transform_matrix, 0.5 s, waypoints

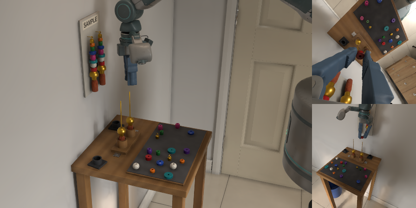R 703 126 1041, -6 6 -100, -74 67 9, 20. Base. Camera -44 1178 1609, 47 -76 -45, -85 -53 1
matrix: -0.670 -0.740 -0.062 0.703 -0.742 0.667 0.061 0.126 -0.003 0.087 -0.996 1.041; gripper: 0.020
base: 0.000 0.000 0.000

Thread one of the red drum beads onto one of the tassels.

matrix: -0.670 -0.740 -0.059 0.712 -0.742 0.667 0.060 0.126 -0.006 0.084 -0.996 1.041; gripper: 0.015
